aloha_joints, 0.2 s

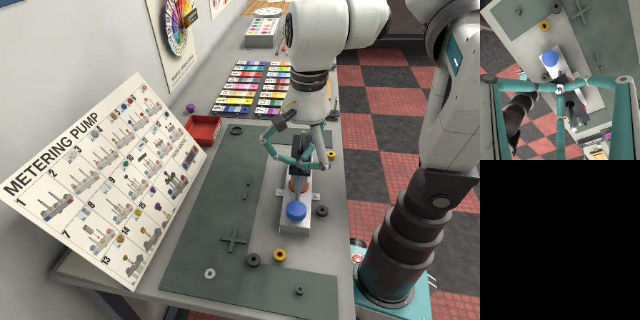R joints 135 1 -103 128 120 -59 164, 301 144 124, 0 0 -100, 64 -77 0, 15, tips 0 -12 167, 12 8 168, -12 8 168. Torso joints 306. Base. Camera 236 583 550, 31 -68 -66, -93 -36 -7
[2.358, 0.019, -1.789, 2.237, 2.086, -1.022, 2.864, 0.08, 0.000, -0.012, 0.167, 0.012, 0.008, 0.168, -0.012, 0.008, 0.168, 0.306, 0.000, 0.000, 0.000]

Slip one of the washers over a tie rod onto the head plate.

[2.356, 0.018, -1.794, 2.240, 2.079, -1.016, 2.868, 0.00, 0.000, -0.008, 0.165, 0.006, 0.006, 0.165, -0.007, 0.004, 0.164, 0.306, 0.000, 0.000, 0.000]
